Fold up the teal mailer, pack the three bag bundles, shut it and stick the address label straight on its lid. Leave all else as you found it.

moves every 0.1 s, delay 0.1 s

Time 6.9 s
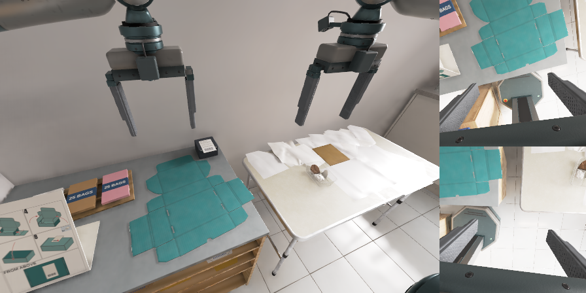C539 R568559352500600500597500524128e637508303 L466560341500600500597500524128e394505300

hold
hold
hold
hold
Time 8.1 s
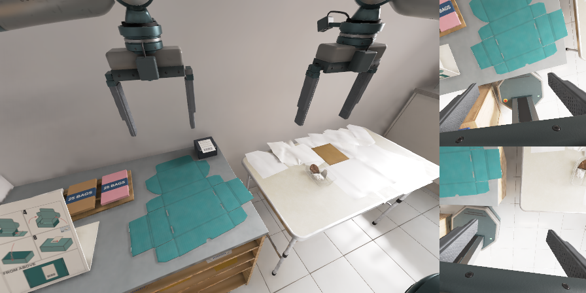C539 R568559352500600500597500525128e635508303 L466559342500600500597500524128e393505300

L503501496499498498500
L507502494498496496500
L512504491496494493500e499504502
L517505488494491490500e497504501
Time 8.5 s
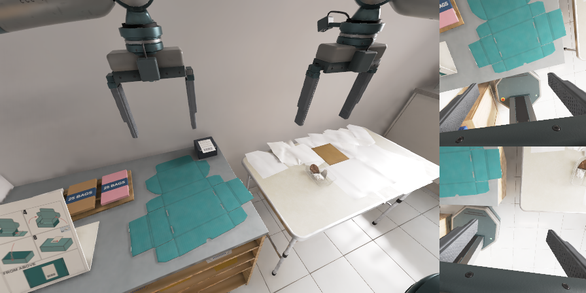C539 R568559352500600500597500525128e635508303 L467560341502600498596498527128e392506301

L522505485492488488500e496505501
L527505483489485486500e495507501
L532503481487482483500e494510502
L536501479484479481500e493511502
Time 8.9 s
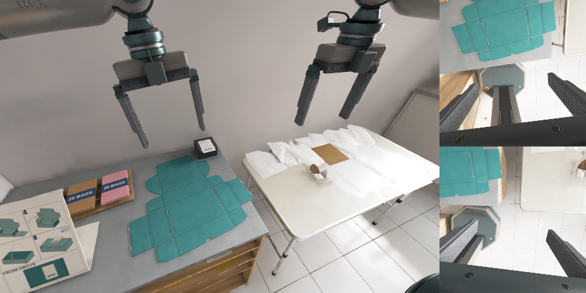C539 R568559352500600500597500525128e636508303 L475562337516598491591489540128e391507301

L540498478480476480500e490513501
L543493479477472479500e490515502
L545487481473469478500e489515501
L547480484468465477500e488516501
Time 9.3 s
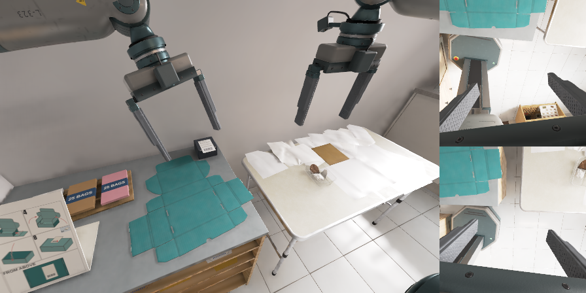C539 R568559352500600500597500525128e635508303 L487562331540589478574483565128e389510301

L546474490464462477500e487517500
L545468497459460477500e486519500
L541463506454458478500e486520500
L536460518449456478500e485520499
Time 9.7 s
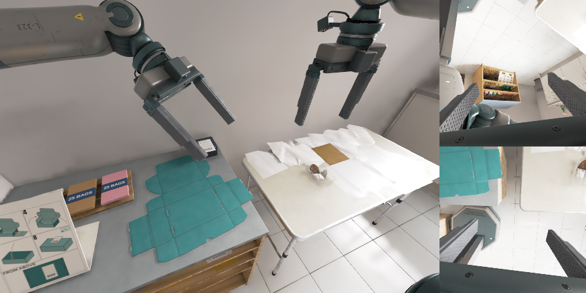C539 R568559352500600500597500525128e636508303 L502554328569566470539500592128e385514300

L529458530445455479500e485521499
L521461543440454479500e485522499
L511465556436454479500e484523498
L500475567432454479500e484524498
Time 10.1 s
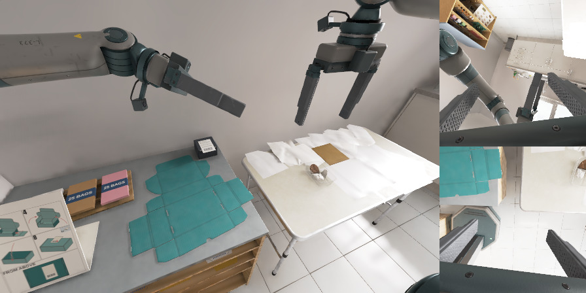C539 R568559352500600500597500525128e635508303 L512542337593533481499552586128e381519300

L487487577429454478500e484524497
L475501583426454478500e484523496
L463519586424455478500
L452537584423455477500
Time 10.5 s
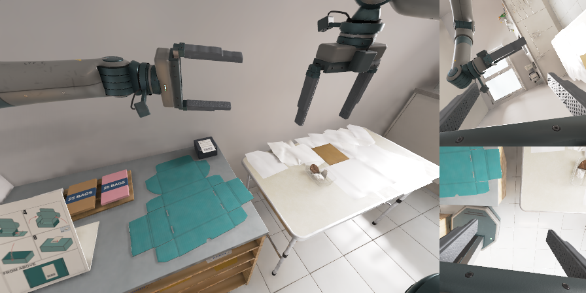C539 R568559352500600500597500525128e636508303 L509538361599508515489597521128e376525298

L443557578422455477500
L436574569422454477500
L429590556423453477500
L425602540425452478500
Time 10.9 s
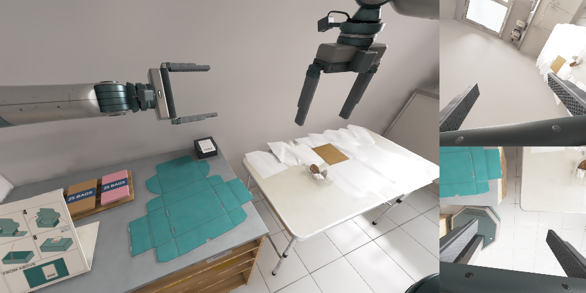C539 R568559352500600500597500525128e636508303 L492554385584514552522579443128e371532296

L422611521428452480500
L424614502430452482500e489519494
L426613484434452485500e490517494
L430604472440454488500e494512496
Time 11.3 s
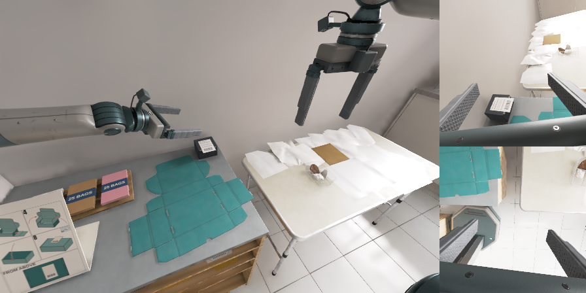C539 R568559352500600500597500525128e636508303 L469588393559546566569513429128e366539294

L434592467448457493500e495512497
L437576467455461498500e498512500
L442564467461465502500e500511502
L446554465465468503500e501509502
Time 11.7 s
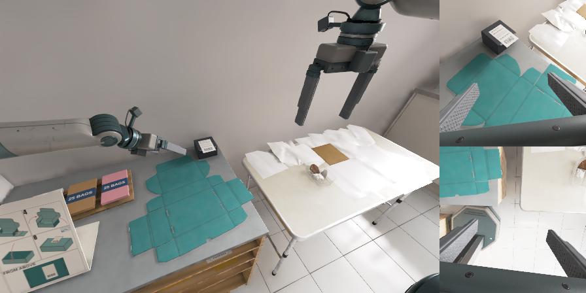C539 R568559352500600500597500525128e636508303 L448617384536577553593476471128e363544292

L451545463469470504500e502508503
L456538462472473505500e502508503
L462531462474476505500e502508503
L467525463476478505500e502508503
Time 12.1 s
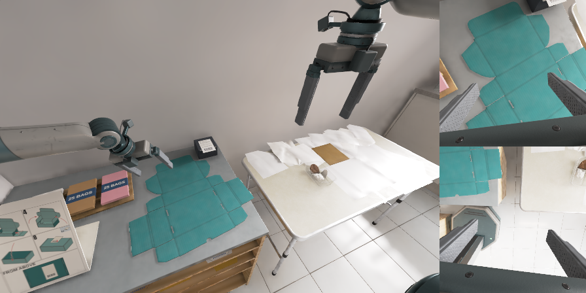C539 R568559352500600500597500525128e636508303 L433632373519593533597476511128e363546292

L471520465479481505500e502508503
L476515468482483505500e502508503
L480512471485486504500e502508503
L484509476487489504500e502507503
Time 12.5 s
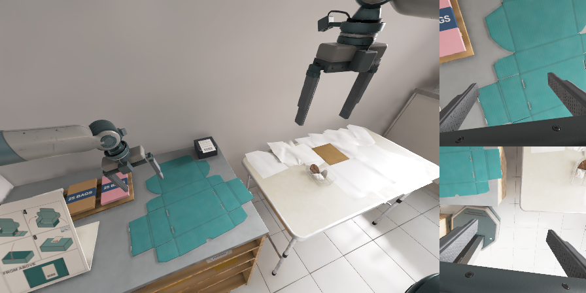C539 R568559352500600500597500525128e636508303 L424638363510599514593486535128e363549292

L488506480490492503500
L491504485493494502500
L495502490496496501500
hold
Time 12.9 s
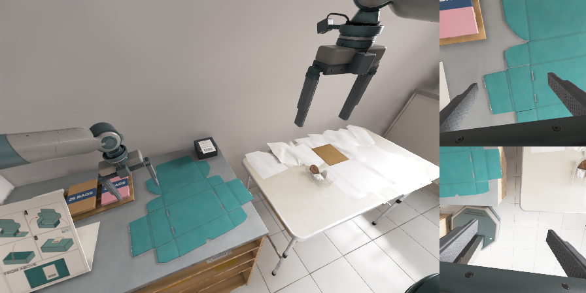C539 R568560352500600500597500525128e636508303 L421641357506600504589493545128e363551292

hold
hold
L499499499
hold
hold
L499498498
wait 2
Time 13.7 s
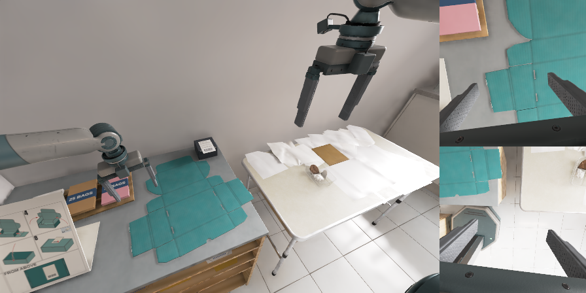C539 R568560352500600500597500525128e636508303 L420642356506600503589494546128e363551292

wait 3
R496500498500501501500
R492502498499503503500
R486504498498505505500
R480506499496507507500
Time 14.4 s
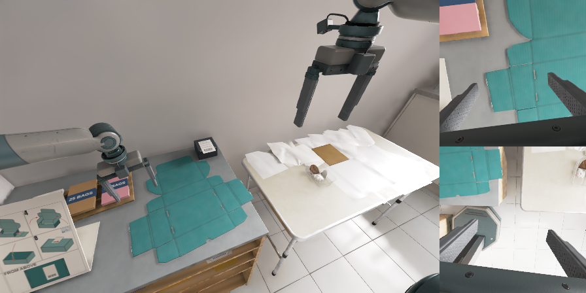C539 R567560352499600499597501524128e636508303 L420641356506600503589494546128e362551292

R474507498495509509500
R468508498493512510500
R462509498492515512500
R456510498490518514500
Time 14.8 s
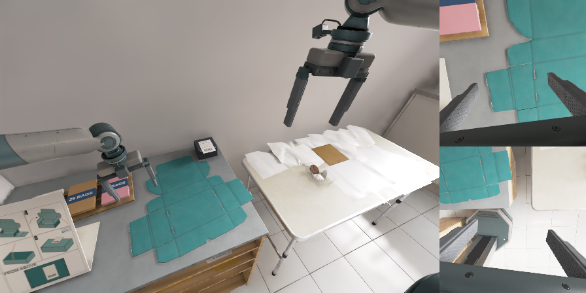C539 R560562352491599495598510515128e635509306 L420641356506600503589494546128e362551292

R451509498488520516500
R446508498486523517500
R442506499483526518500
R438504501479529519500
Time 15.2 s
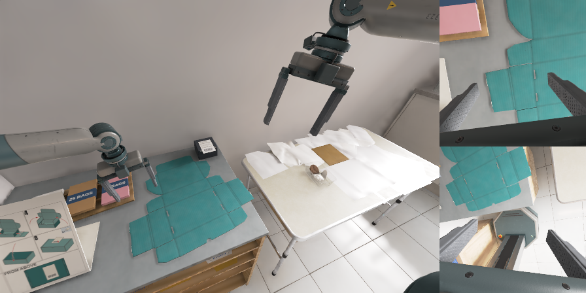C539 R546566352474596487596525492128e632511310 L420641356506600503589494546128e362551292

R435502503476532519500
R432500507472535520500
R431498511469538519500
R431496517465540519500
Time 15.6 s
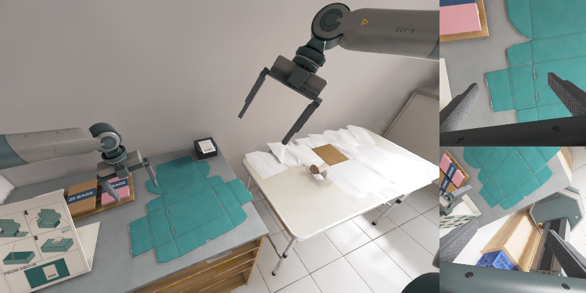C539 R527567353450584478581536455128e629515317 L420641356506600503589494546128e362551292

R433494524461543518500
R435495532456544518500
R439497540452546518500
R445501549448547517500e484533525
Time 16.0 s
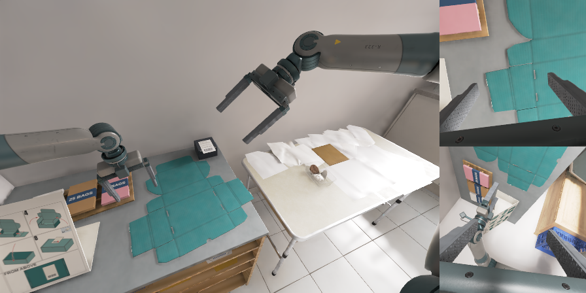C539 R505566360426562476546521414128e624520324 L420641356506600503589494546128e362551292

R452507558445548516500e483536525
R459515566442549516500e484539524
R468524572439550515500e484540523
R476533575437550516500
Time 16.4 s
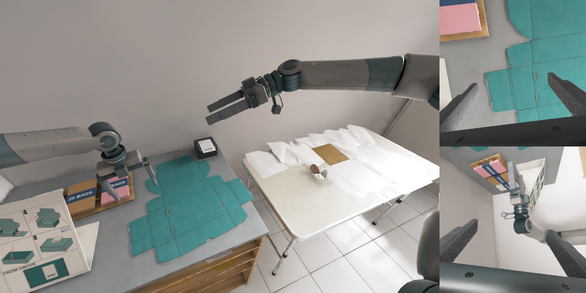C539 R489567376408538490498470405128e619528331 L420641356506600503589494546128e362551291

R484540574436550516500
R489541569437550517500
R492536560439548517500
R493528547444545517500
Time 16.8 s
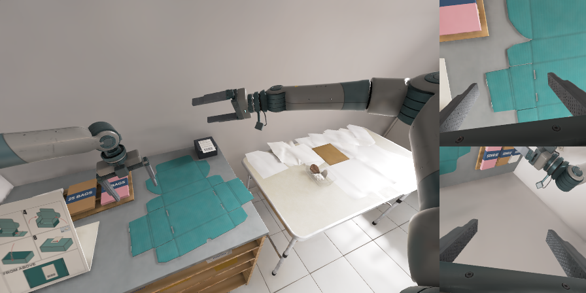C539 R482577399405525520468416456128e614539337 L420641356506600503589494546128e362551291

R493520534448542516500
R494516522452540515500e479504512
R496515512454538513500e479499511
R499517504456537512500e477495511
